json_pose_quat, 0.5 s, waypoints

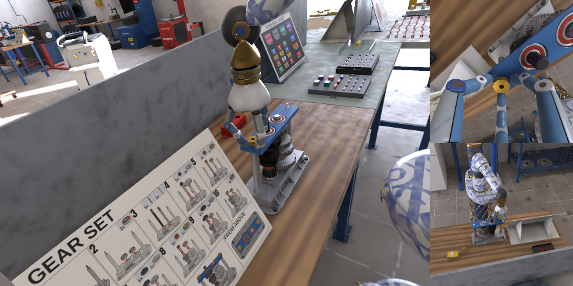R 504 91 213, 0 0 -100, -94 -34 0, 37, tips 0 -27 146, 23 13 146, -23 13 146. Base. Camera 230 541 555, 56 -63 -54, -81 -57 -17
{"arm": {"position": [0.504, 0.091, 0.213], "rotation": [0.001, 0.820, -0.573, 0.001], "gripper": 0.037, "thumb": [0.000, -0.027, 0.146], "index": [0.023, 0.013, 0.146], "middle": [-0.023, 0.013, 0.146]}, "base": [0.000, 0.000, 0.000]}

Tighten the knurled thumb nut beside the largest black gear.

{"arm": {"position": [0.504, 0.090, 0.213], "rotation": [0.000, 0.831, -0.557, 0.001], "gripper": 0.031, "thumb": [0.000, -0.023, 0.146], "index": [0.020, 0.011, 0.146], "middle": [-0.020, 0.011, 0.146]}}
